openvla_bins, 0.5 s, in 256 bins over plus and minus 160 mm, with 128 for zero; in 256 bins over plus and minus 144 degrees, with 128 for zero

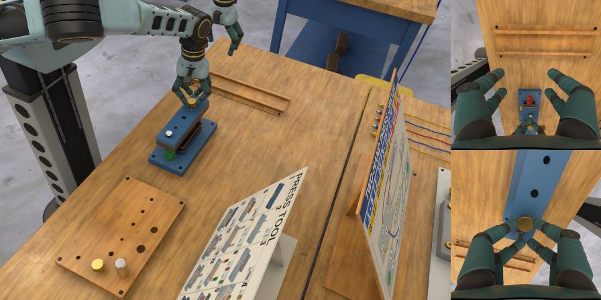R -91 -150 1016, -8 66 74, -99 -13 1, 21, tips 18 -19 131, 19 18 131, -19 10 128, -19 -8 128. L -15 -320 1106, -7 66 75, 90 36 -23, 66, tips 19 41 131, 19 -41 131, -19 -41 131, -19 41 131. Camera 803, 7 -66 -74

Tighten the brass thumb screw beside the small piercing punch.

137 137 121 124 165 169 15 128 128 128 128 128 128 128 128 128 128 128 128 128 128 128 128 128 128 152 128 128 128 128 128 128 128 128 128 128 128 128
